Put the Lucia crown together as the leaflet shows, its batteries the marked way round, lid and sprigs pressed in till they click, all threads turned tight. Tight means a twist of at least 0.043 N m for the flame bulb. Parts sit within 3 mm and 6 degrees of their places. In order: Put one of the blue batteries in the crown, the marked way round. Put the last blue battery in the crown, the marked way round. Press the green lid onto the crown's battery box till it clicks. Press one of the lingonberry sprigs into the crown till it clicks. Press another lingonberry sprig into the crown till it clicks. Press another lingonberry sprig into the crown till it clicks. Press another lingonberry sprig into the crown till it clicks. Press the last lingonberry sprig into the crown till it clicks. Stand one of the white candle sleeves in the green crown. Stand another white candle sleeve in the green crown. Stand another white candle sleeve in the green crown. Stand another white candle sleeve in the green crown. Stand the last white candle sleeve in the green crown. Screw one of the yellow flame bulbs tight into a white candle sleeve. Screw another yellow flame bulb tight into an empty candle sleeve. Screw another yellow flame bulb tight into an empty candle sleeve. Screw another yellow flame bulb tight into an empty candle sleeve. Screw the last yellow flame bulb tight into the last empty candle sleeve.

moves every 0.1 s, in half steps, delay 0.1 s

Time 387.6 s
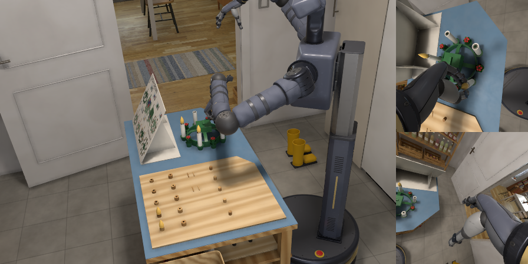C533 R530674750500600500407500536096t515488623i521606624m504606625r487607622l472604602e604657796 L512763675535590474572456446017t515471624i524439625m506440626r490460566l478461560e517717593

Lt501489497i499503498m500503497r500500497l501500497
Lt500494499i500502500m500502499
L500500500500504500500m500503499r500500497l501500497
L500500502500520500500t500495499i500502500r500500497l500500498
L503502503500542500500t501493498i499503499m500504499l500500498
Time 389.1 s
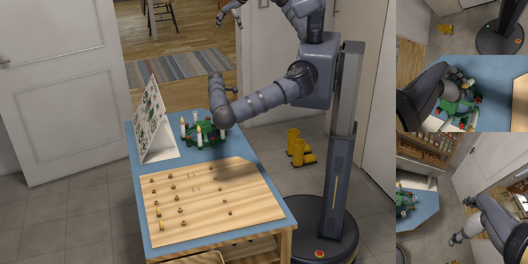C533 R530674750500600500407500536096t515488623i521606624m504606625r487607622l472604602e604657796 L513763675469590470435457437013t516468624i524440625m506440625r490458557l478458551e514714598

L499502496500532500500t499492498i499504499m500504499
Lt500491497i499505498m500505498
Lt500492498i499504499m500504499
L498502500t500491497i499505498m500504498
Lt500489497m499505498
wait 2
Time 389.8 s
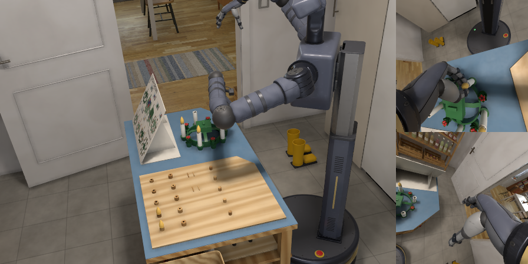C533 R530673750500600500407500536096t515488623i521606624m504606625r487607622l472604602e604657796 L513763675465590475427457447013t516468624i524440625m506441625r490457556l478458551e514714599

L500500498498520500500
L502500498498544500500
L501502496500570500500t499491498m501503499
L501502494500590500500t499492498i499505499m501502499
L500500492500598500500t499491497
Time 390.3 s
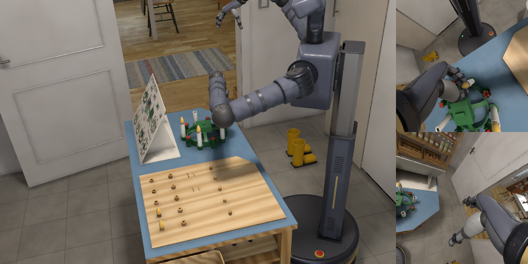C533 R530673750500600500407500536096t515488623i521606624m504606625r487607622l472604602e604657796 L513763675457590494411456488012t516468624i524439625m506442625r490457556l478458551e513713600

L498500490500598500500t499489496i499507498e497486503
L496502493500598500500t498489496e496484501
L496502493500596500500t498491497e497486503
L497502495498580500500t499494498i499507498m500501499
L495502497498558500500t499492498m499502499
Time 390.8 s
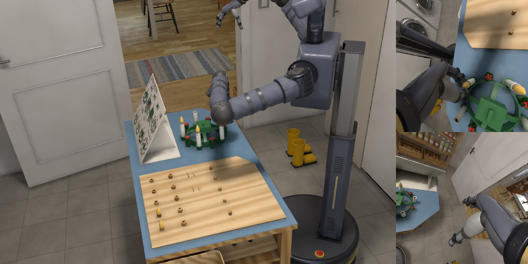C533 R530673750500600500407500536096t515488623i521606624m504606625r487607622l472604602e604657796 L513763674468590529433457560010t513466623i524439625m506443624r490457556l478458551e512710600

L496500501500530500500t502494498m500501499
Lt502493498m500501500
Lt503493498i499504499
L500500500500500500500t503497500m500499501
Lt503499500i500502499r500500501
Ll500501501
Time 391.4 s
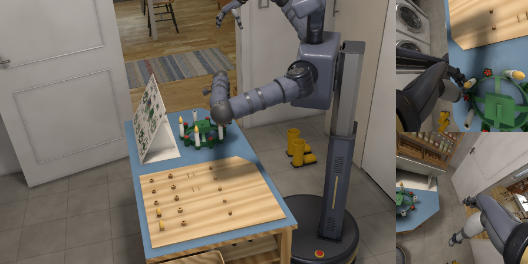C533 R530673750500600500407500536096t515488623i521606624m504606625r487607622l472604602e604657796 L513763674472590533442457569007t513464623i524439625m506444624r490457556l478458551e512709601

Li500503500r500501502
Lt502498500
Ll500500501
Lt502501500i499501499m500497501r500500502l501500502
Lt502506501i500495500m500492502r500501505l501501504
Lt502510501i500492500m500488501r500501503l501503504
Lt501510501i500492500r500503504l500501505
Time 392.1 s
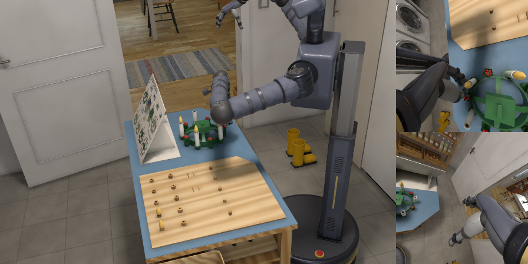C533 R530673750500600500407500536096t515488623i521606624m504606625r487607622l472604602e604657796 L513763674472590533442457569014t514467624i524437625m506439625r490459561l479460555e512709600

L500500500m500494500r500502503
Lr500501503
hold
Lr500499501
Lr500499501
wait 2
L500482500
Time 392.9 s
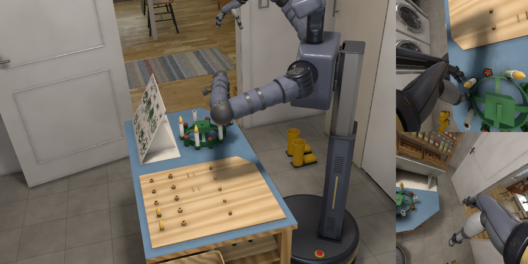C533 R530674750500600500407500536096t515488623i521606624m504606625r487607622l472604602e604657796 L513763674472590533442457569030t515476624i524431625m506431625r490460566l478461559e512709600

L498462498t500499500
L490448492500494500500i500501500m500501500
L480444482498484498500e498460482
L455458461497468497500e503452469
L434480443497452497500e511468457
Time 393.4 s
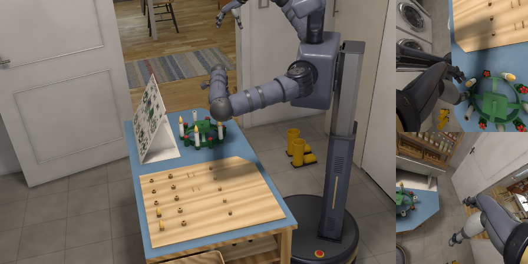C533 R530673750500600500407500536096t515488623i521606624m504606625r487607622l472604602e604657796 L510753672471590531438457566029t515475624i524431625m506432625r490460566l478461559e512704599

L431492435497444495500e515488456
L437494438497440495500e516496460
L444496440497440495500e516498462
L449498444497440495500e515496466
L451498445499440494500
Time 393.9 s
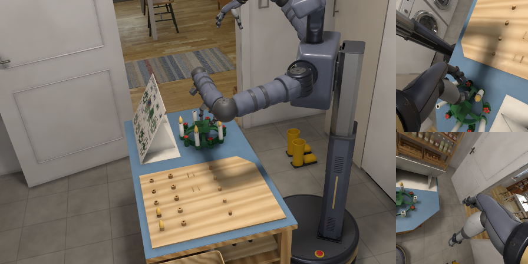C533 R530673750500600500407500536096t515488623i521606624m504606625r487607622l472604602e604657796 L493750655464593511411463527028t515475624i523432625m506432625r490460566l478461559e515699587

L454498447499440494500
L456500448501440494500
L458500448501440496500
L460500447501440496500
L462500449503442495500
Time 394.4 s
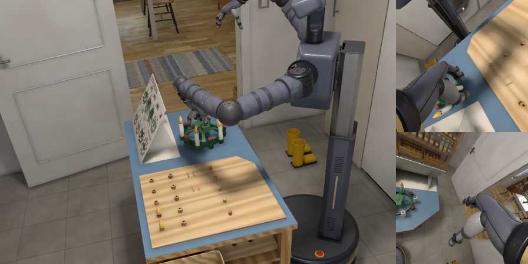C533 R530674750500600500407500536096t515488623i521606624m504606625r487607622l472604602e604657796 L481750640470595491409468474028t515475624i524432625m506432625r490460566l478461559e519699580

L464502448503442495500
L465502450503440495500e515494476
L464500448503440495500e517496476
L466500448505440497500e517504476
L468502448505440497500
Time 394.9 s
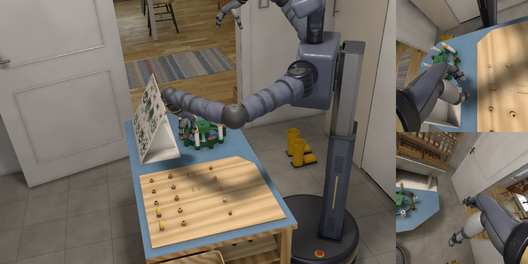C533 R530674750500600500407500536096t515488623i521606624m504606625r487607622l472604602e604657796 L471750625483597480436474428028t515475624i524432625m506432625r490460566l478461559e523699574

L468502446506440499500
L470504447506442499500
L472502445506442499500
L472502445506440501500
L472502445506440501500
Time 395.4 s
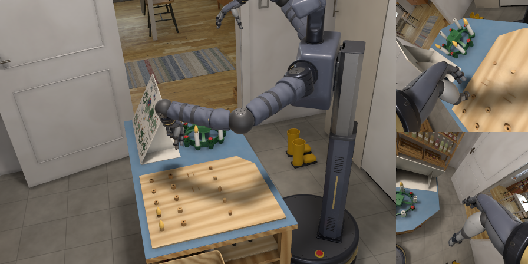C533 R530674750500600500407500536096t515488623i521606624m504606625r487607622l472604602e604657796 L462751609499598481490481402028t515475624i524432625m506432625r490460566l478461559e530700565

L473504442504440501500
L475506440505440503500
L475506440507440505500
L477506440507442505500
L478506437505442503500
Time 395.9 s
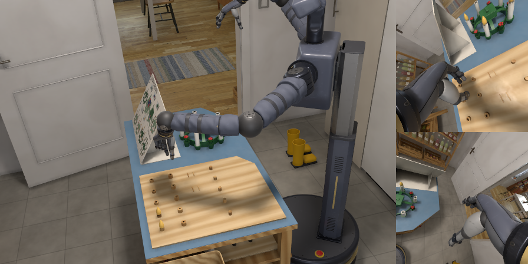C533 R530674750500600500407500536096t515488623i521606624m504606625r487607622l472604602e604657796 L455753593506599489546487412028t515475624i524432625m506432625r490460566l478461559e538699558

L478506435503440503500
L477508433503440505500
L479510431504440507500
L480512427504440507500
L482514424501440506500
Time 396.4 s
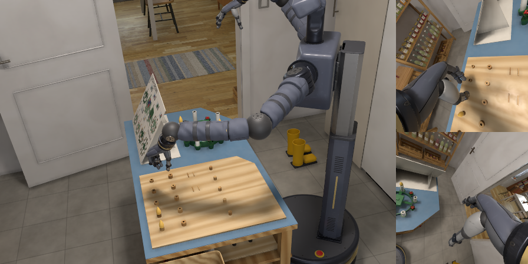C533 R530674750500600500407500536096t515488623i521606624m504606625r487607622l472604602e604657796 L449755575506600497586493450028t515475624i524432625m506432625r490460566l478461559e544698553

L483520420501440506500
L484524416500442508500
L487530421499448506500
L490534435499458504500e496498501
L494538454499470504500
